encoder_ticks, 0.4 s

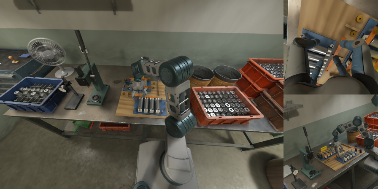R joints 2 -41 19 105 -3 54 64, 523 242 936, 1 5 -100, 92 -40 -1, 60, tips 0 -56 158, 49 0 158, 0 22 157, -49 0 158. Torso joints 576. Base. Head 4 50. Camera 17 169 1543, 64 5 -77, 8 -100 0
2076,1583,2262,3238,2017,2665,2779,60,0,-56,158,49,0,158,0,22,157,-49,0,158,576,0,0,2048,2099,2622

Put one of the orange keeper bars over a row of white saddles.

2093,1576,2315,3157,2004,2680,2439,42,0,-36,158,29,0,158,0,23,158,-29,0,158,576,0,0,2048,2099,2621
